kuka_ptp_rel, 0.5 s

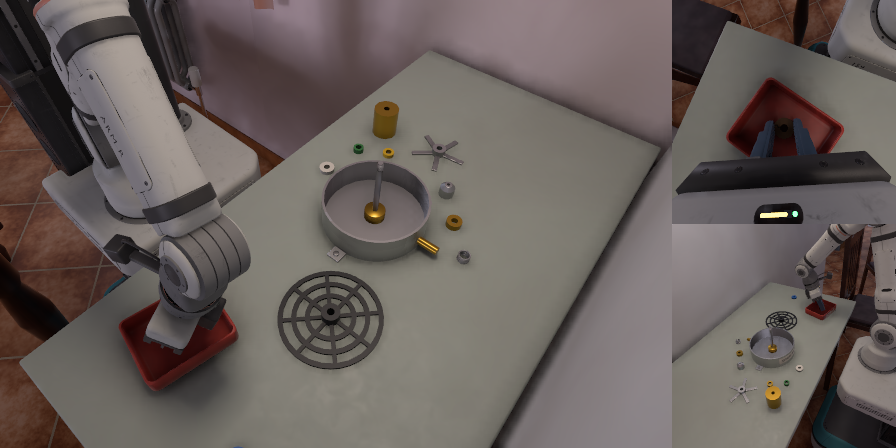R joints 14 15 124 -19 61 -30, 377 -146 31, -37 -20 -91, -48 88 0, 27. Torso joints 363. Camera 719 -205 604, -40 47 -79, 75 66 1

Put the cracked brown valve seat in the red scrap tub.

PTP_REL {A1 -0.20, A2 0.92, A3 0.35, A4 -0.50, A5 -1.03, A6 0.38}
GRIP(42.8)
